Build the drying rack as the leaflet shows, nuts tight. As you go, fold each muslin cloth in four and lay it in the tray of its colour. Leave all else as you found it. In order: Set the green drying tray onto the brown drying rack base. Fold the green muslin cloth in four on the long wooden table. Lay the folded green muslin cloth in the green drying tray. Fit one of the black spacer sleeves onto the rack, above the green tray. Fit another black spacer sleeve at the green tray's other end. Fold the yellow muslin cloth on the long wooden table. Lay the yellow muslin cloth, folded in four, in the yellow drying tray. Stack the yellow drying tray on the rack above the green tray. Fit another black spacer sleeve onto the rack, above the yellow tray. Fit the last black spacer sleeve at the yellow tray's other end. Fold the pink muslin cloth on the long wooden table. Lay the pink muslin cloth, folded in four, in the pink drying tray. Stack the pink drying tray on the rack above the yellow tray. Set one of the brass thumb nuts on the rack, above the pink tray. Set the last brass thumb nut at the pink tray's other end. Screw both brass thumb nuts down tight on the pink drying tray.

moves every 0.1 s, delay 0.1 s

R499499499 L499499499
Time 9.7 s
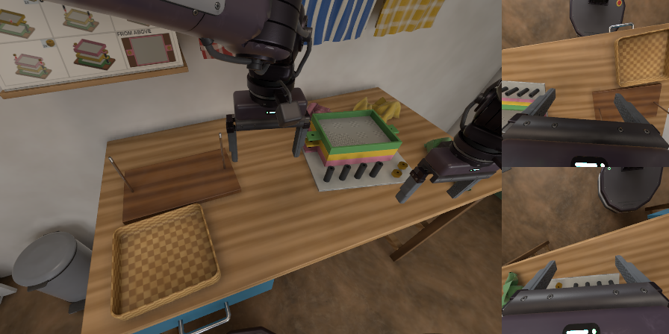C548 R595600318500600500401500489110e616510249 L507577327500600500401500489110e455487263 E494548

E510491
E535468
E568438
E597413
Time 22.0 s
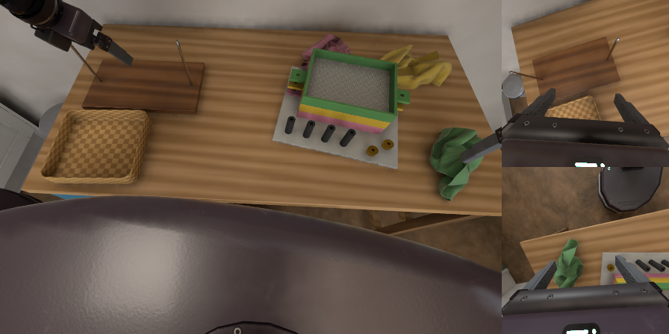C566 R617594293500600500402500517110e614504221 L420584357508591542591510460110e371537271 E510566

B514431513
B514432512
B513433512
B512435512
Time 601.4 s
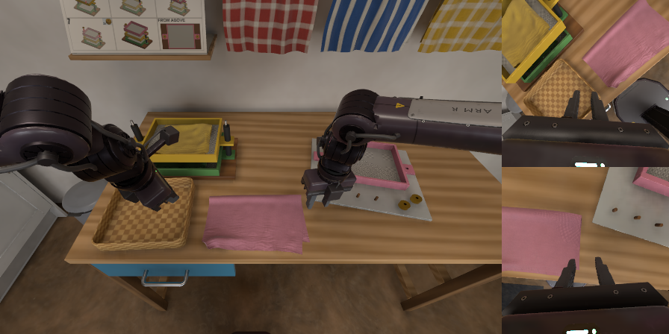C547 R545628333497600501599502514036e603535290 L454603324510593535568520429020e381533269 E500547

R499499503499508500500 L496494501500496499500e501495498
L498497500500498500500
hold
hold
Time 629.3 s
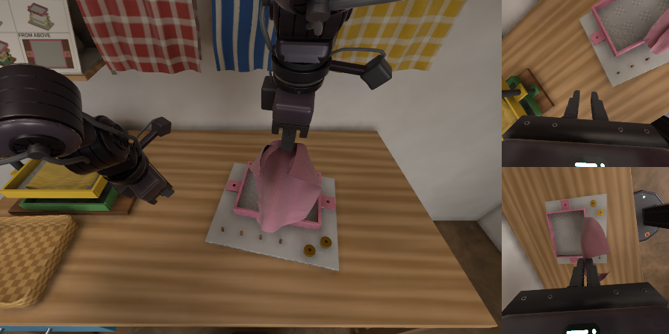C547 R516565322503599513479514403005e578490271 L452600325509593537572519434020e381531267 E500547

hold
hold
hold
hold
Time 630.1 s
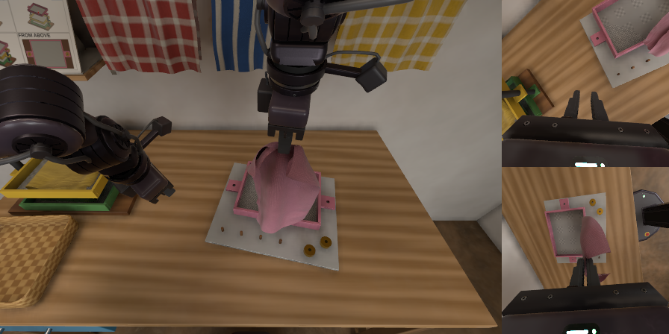C547 R514566322503599513479514403005e577490271 L452600326509592537573519434020e381531267 E500547

R487504492 L504502506501499497500
R487506492 L505503508502499496500
R491509494 L506503510502498495500
R494511498 L506503513502497495500
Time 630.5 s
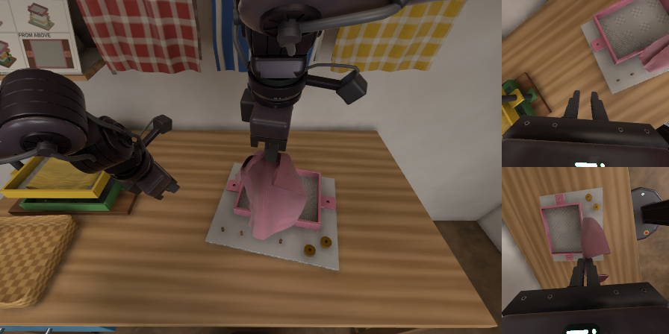C547 R509568319503599513479514403005e574491273 L454602329513591539575517436020e381532268 E500547

R499512502 L507504514503497494500
R503511506 L508504514503498494500
R505509510 L508504514503498494500
R507506513 L507503513503498494500
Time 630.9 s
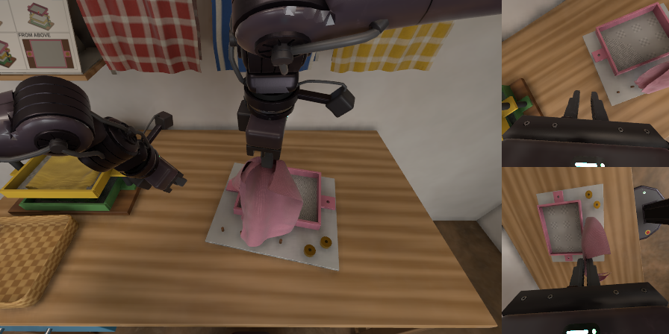C547 R508573321503599513479514403005e573493276 L457604336520588543579511439020e380535268 E500547

R509505514 L506503511502498495500
R509504514e499502503 L505502509502498496500
R509504514e498501503 L505502508502498496500
R508504514e498503504 L504501508502498496500
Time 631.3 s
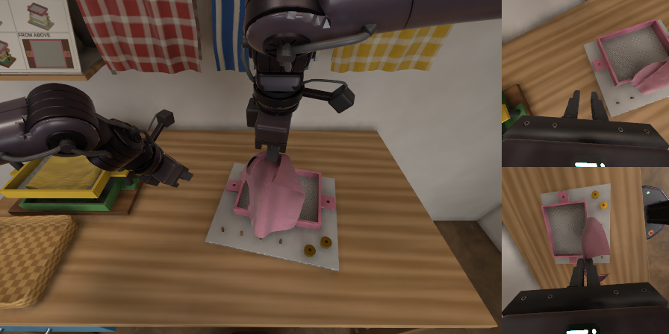C547 R511576327503599513479514403005e573494278 L459606342525585546581507442020e380537269 E500547

R508506513 L504502507502499496500
R509507513 L505502507501499496500
R509507512 L505502508501498497500
R509508512 L505502508502499497500
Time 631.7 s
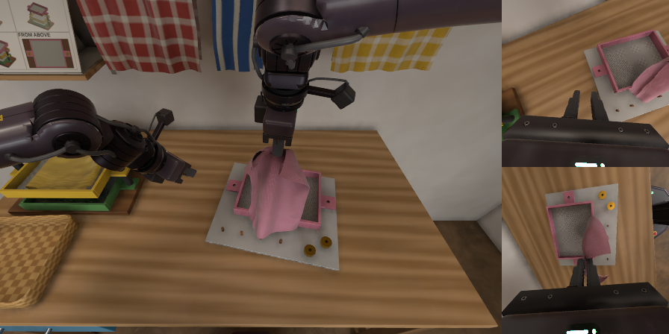C547 R515579334503599513479514403005e573495280 L461607346529582549583504444020e380539269 E500547

R509508512 L504501506502499497500
R508509512501500500500 L503501505501499497500
R507510512 L503501505501499497500
R507510512502500500500 L503501505501499498500
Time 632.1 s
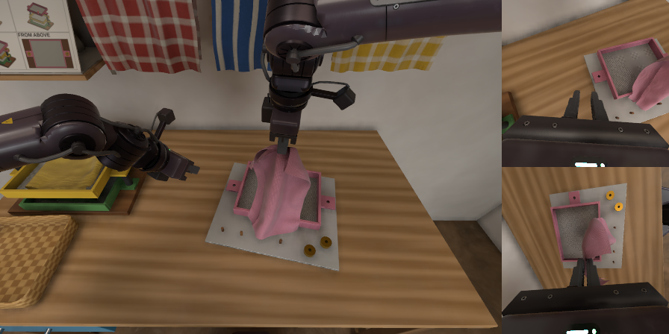C547 R518583340503599514479514403005e574498282 L462608349532580551584501446020e380540270 E500547

R507510511 L504500504501499498500
R507511511 L504500503501499498500
R506511511501500500500 L503501504501499498500e502498503
R506511512502500499500 L502501504501499498500
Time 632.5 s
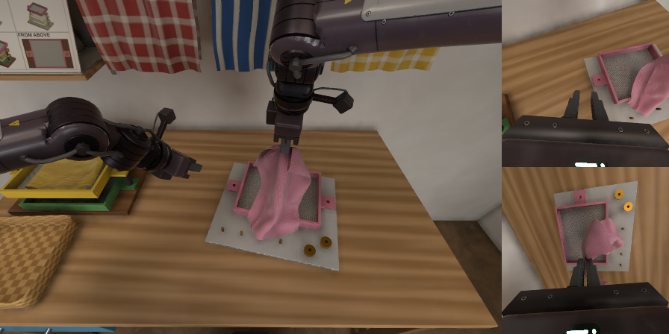C547 R520588345503599515479516403005e574500285 L463608351534578552585499447020e380541270 E500547

R507510512 L502500504501499498500
R506510512502500500500e496505506 L502500503
R506510512e496505506 L503500502501500499500
R506510512502500500500 L503500501501500499500
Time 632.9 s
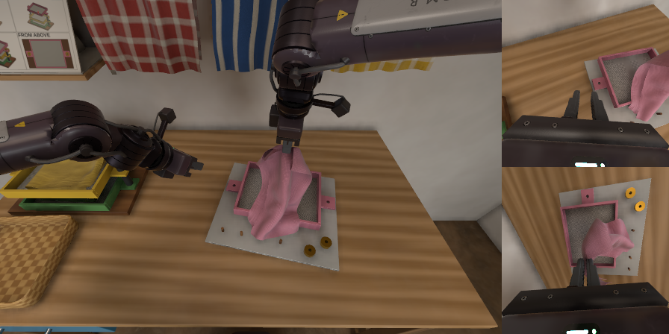C547 R522592350504598517479518404005e573503288 L463609353535577553585497448020e381541271 E500547

R506510512e499512510 L502500501501499499500
R505511512502500500500e500516512 L502500502
R505510512e499514511 L503500502500500499500
R506510512502500500500 L503500502500500498500
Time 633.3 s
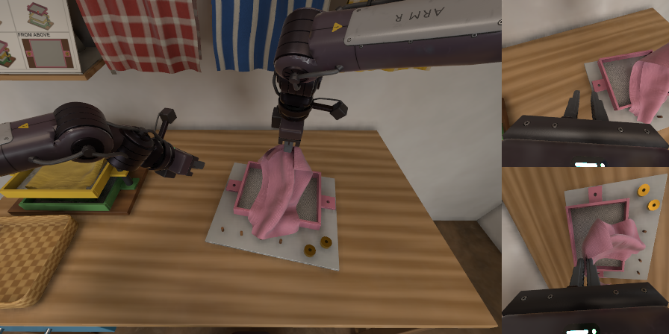C547 R524597356504598519479520404005e573507291 L464609354536576555586497449020e381542271 E500547

R505509511 L502500501
R504508510 L501500501501499499500
R504507507501500500500e499512509
R503505505e501512508 L501499500
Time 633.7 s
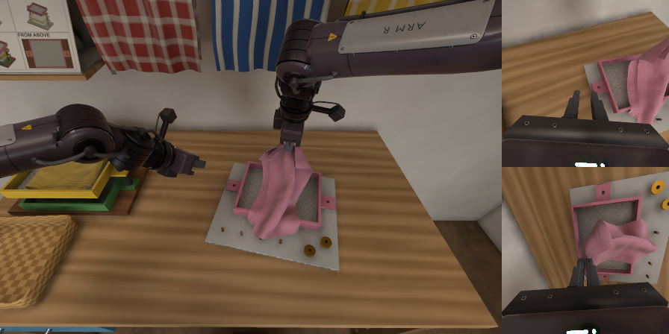C547 R526602362505598521479522405005e572510294 L465610355537575555586495449020e381542272 E500547

R503502502e499508505
hold
L501499499
hold
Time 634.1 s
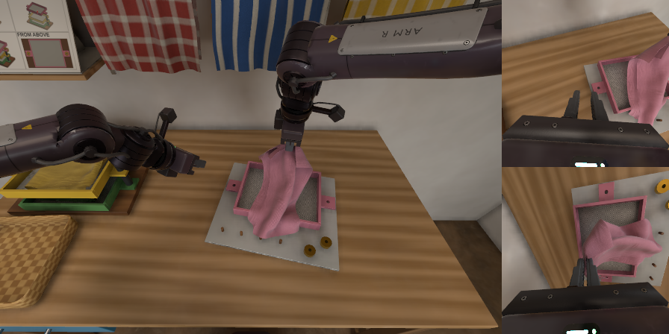C547 R527603363505598521479522405005e573513295 L465610355537575555586495449020e381542271 E500547

hold
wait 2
R501501501
R502503504501500499500
R503504506
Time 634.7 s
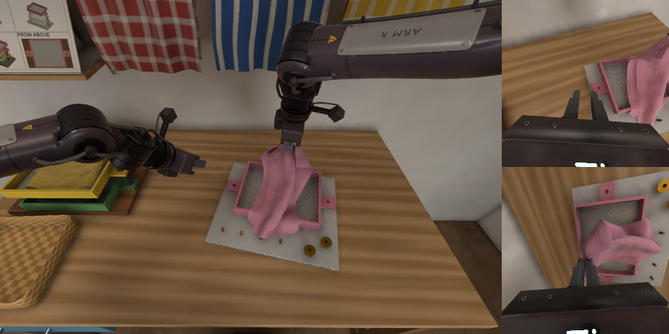C547 R527603364505597522479522405005e573513295 L465610356537575555586495449020e381542272 E500547

R504505508501500500500
R504506510
R504506510502500500500e497511507
R504506510e499514508
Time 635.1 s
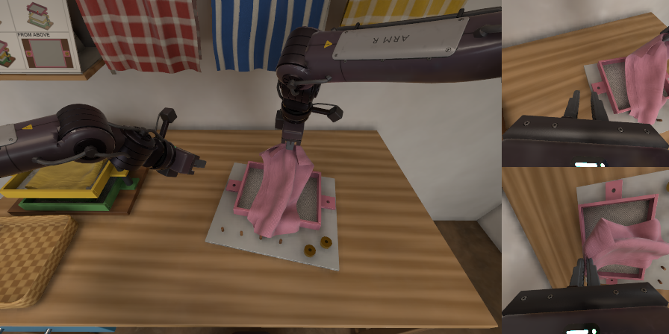C547 R528606368505597523479524405005e571515297 L465610356537575555586495449020e381542272 E500547

R505507511502500500500e498513508
R505507511
R505507511502500500500
R504507511
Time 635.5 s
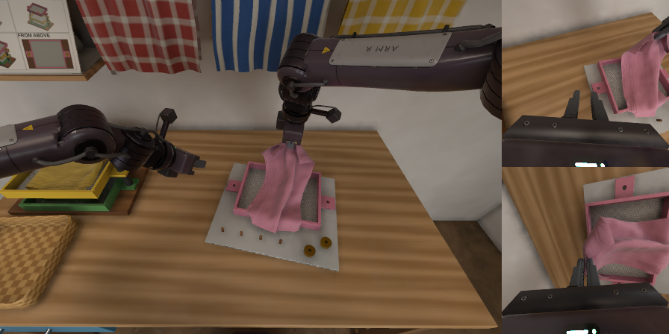C547 R530610374506597525480526406005e571520299 L465610356537575555586495449020e381542272 E500547

R504507510502500500500
R504506510e496515507
R504506511502500499500e496516507
R504508511503500499500e494512506
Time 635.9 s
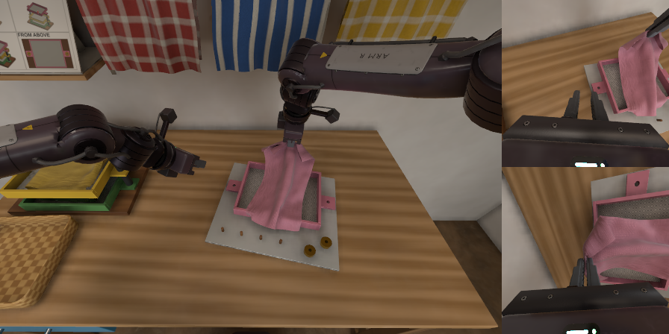C547 R531613379506596527480528406005e570524301 L465610356537575555586495449020e381542272 E500547

R503507511
R504506510502500500500
R503506508502500500500
R503505506502500500500
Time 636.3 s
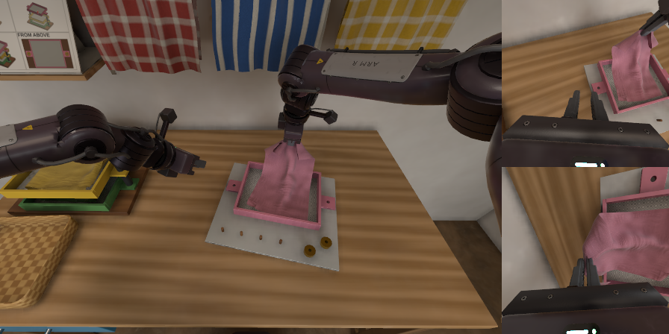C547 R532616384507595530480531407005e569528303 L465610355537575555586495449020e381542272 E500547

R502503504
R502501502
hold
hold
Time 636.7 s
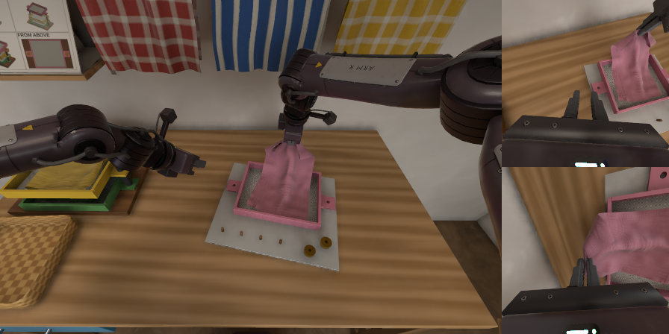C547 R533617386507595532480532408005e568529304 L465610355537575555586495449020e381542271 E500547

hold
hold
R501499498
hold
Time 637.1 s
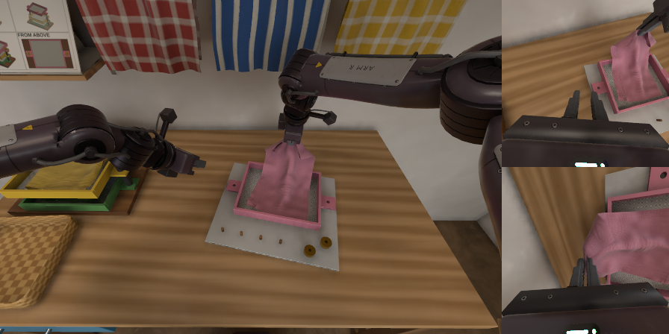C547 R533618386507595532480532408005e568529304 L465610355537575555586495449020e381542272 E500547

hold
hold
hold
hold
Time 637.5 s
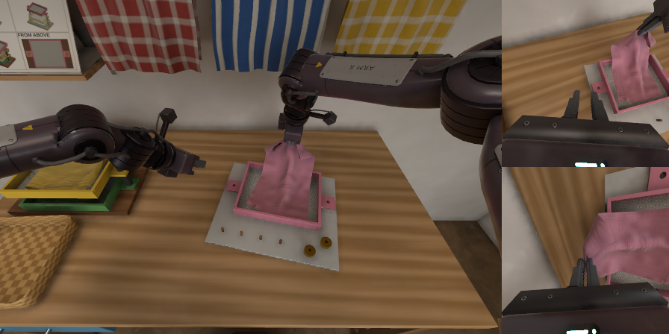C547 R533617386507595532480532408005e568529304 L465610355537575555586495449020e381542272 E500547

hold
hold
hold
hold
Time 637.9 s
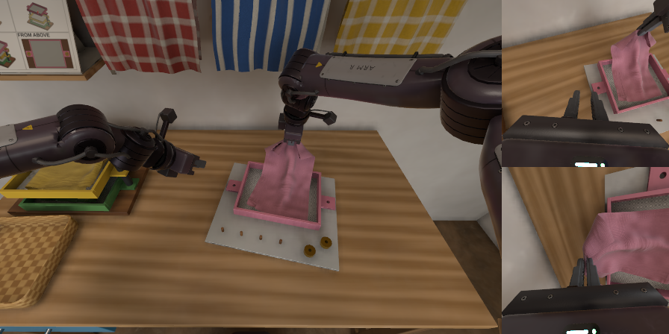C547 R533617386507595532480532408005e568529304 L465610355537575555586495449020e381542272 E500547

hold
hold
R500497496501500500500
R498495492503500499500
R498493489504500499500
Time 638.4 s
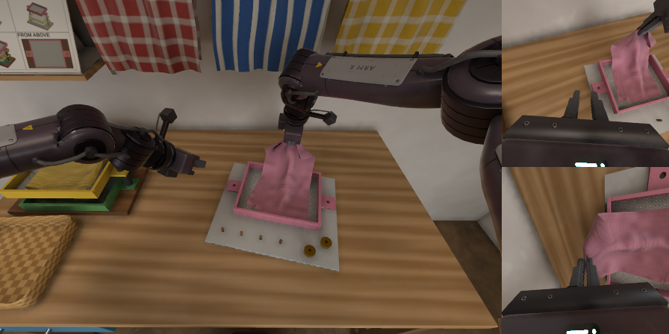C547 R533617386507594532480533408005e568529303 L465610355537575555586495449020e381542271 E500547

R497491487505500499500
R497491485505500499500
R496493483505500499500
R496494483505500499500
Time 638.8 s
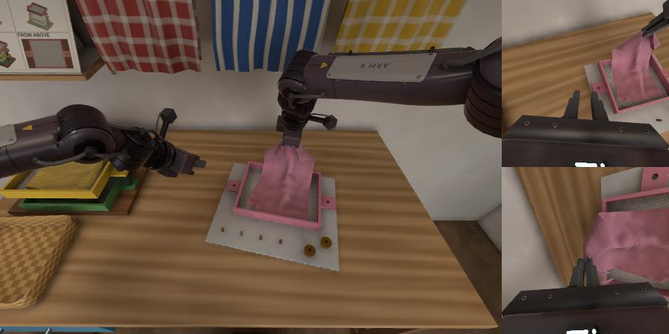C547 R531614381509592539481540410005e573525301 L465610355537575555586495449020e381542272 E500547

R496494482506500499500
R496494482506500499500e504492495
R496496482505500499500
R497499482505500499500
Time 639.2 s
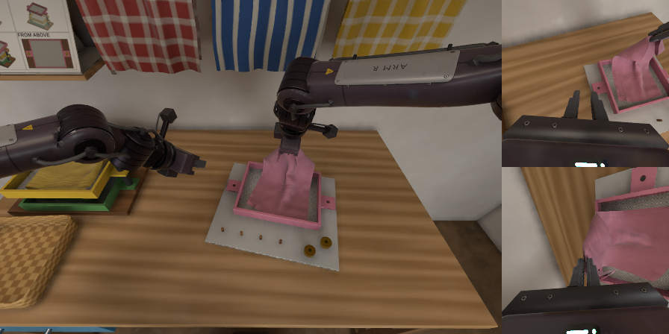C547 R529612374510588546481547414005e577522299 L465610356537575555586495449020e381542272 E500547

R497502482506500499500
R497503482507500498500
R496503482507500498500
R496505482507500499500
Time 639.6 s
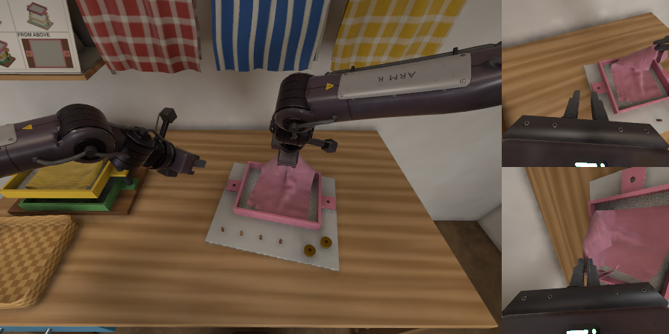C547 R527612366512583554482556419005e578520298 L465610356537575555586495449020e381542272 E500547

R497506483507500499500
R498507484507500498500
R498508484507500498500e486502505
R497509484507500498500
